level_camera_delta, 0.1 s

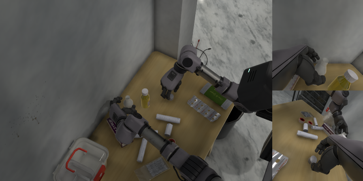R 112 1554 958, -2 100 1, -72 -1 -69, 37, tips 15 21 124, 23 73 125, 5 74 125, -11 40 66, -27 38 59. L -98 1509 880, 41 57 71, 87 0 -50, 57, tips 15 -12 124, 24 -82 125, 5 -85 125, -11 -40 65, -27 -37 59. Base. Camera 1600, -3 85 53, 100 4 0

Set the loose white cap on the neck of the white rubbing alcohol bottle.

R499522500499500497499t500499500i500501500m500499500r500500500l500500500 L504513508500500500502t500502500i500499500m500501500r500500501l500500501 B500500500
